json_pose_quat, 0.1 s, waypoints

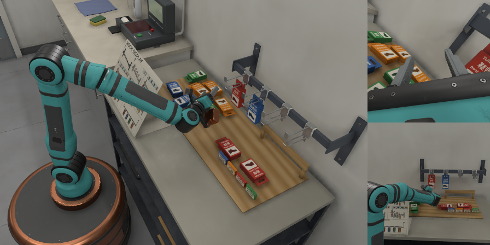R 661 -352 176, 95 30 0, 22 -69 69, 64. Base. Camera -208 -1056 1031, 51 51 -69, 72 -69 3
{"arm": {"position": [0.661, -0.352, 0.176], "rotation": [0.160, 0.610, 0.359, 0.688], "gripper": 0.064}, "base": [0.000, 0.000, 0.000]}

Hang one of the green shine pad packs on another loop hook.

{"arm": {"position": [0.656, -0.265, 0.145], "rotation": [0.150, 0.421, 0.733, 0.512]}, "base": [0.001, -0.001, 0.000]}
